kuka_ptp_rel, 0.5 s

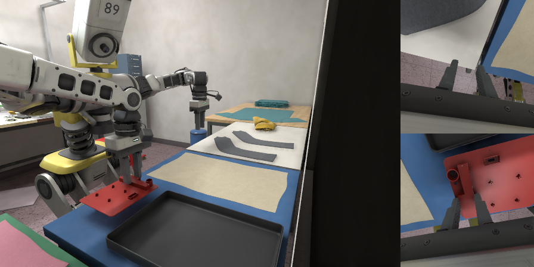R joints 115 49 -118 132 -83 73 -95, 318 -171 61, 0 0 -100, -12 -99 0, 27. L joints 122 73 -116 130 -80 88 -128, 325 279 106, 0 0 -100, -4 -100 0, 35. Torso joints 299. Base. Camera 692 -574 319, -38 89 -26, 92 39 0

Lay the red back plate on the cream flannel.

R: PTP_REL {A1 -3.93, A2 -21.59, A3 5.24, A4 -19.58, A5 6.06, A6 -1.02, A7 1.32}
R: GRIP(0.0)
L: PTP_REL {A1 0.19, A2 -0.02, A3 0.14, A4 0.05, A5 0.21, A6 0.20, A7 0.08}
SET_torso({t1 -1.2})
